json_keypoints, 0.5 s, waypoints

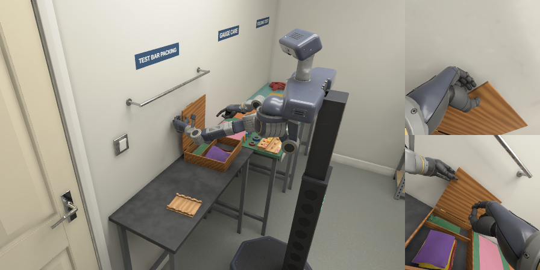R 454 -179 1094, 36 -1 -93, 93 -4 36, 0, tips 33 78 94, 29 110 122, 5 40 64, -10 38 59, -22 38 54. L 687 -44 1108, 43 -90 -1, -90 -43 2, 26, tips 15 -26 124, 21 -68 125, 4 -67 125, -13 -68 121, -28 -70 109. Base. Camera -185 1228 1831, 44 -76 -48, -86 -50 1
{"right": {"points": [410.9, -177.6, 1205.4, 445.1, -178.6, 1089.9, 463.7, -179.4, 1097.1], "thumb": [33.1, 77.9, 94.5], "index": [28.7, 109.7, 121.8], "middle": [5.4, 40.2, 64.2], "ring": [-9.6, 37.9, 59.0], "little": [-22.0, 37.6, 54.2]}, "left": {"points": [635.5, 64.4, 1108.6, 666.3, -53.9, 1108.1, 708.2, -33.9, 1107.4], "thumb": [15.2, -26.2, 124.1], "index": [20.9, -67.7, 125.2], "middle": [3.8, -67.5, 125.2], "ring": [-13.0, -67.8, 121.3], "little": [-27.7, -69.9, 109.3]}, "base": [0.0, 0.0, 0.000]}

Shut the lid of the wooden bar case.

{"right": {"points": [395.8, -197.1, 1252.0, 436.5, -194.4, 1138.7, 454.7, -193.3, 1147.0], "thumb": [33.1, 77.6, 95.4], "index": [28.7, 109.8, 121.8], "middle": [5.4, 40.5, 63.7], "ring": [-9.6, 37.7, 59.6], "little": [-21.7, 37.7, 54.7]}, "left": {"points": [636.6, 52.5, 1108.0, 667.3, -65.8, 1107.5, 709.4, -45.7, 1106.7], "thumb": [15.0, -25.5, 124.5], "index": [20.8, -68.2, 125.3], "middle": [3.8, -67.4, 124.5], "ring": [-12.9, -67.9, 121.3], "little": [-27.3, -69.8, 109.6]}, "base": [0.0, -0.1, 0.000]}
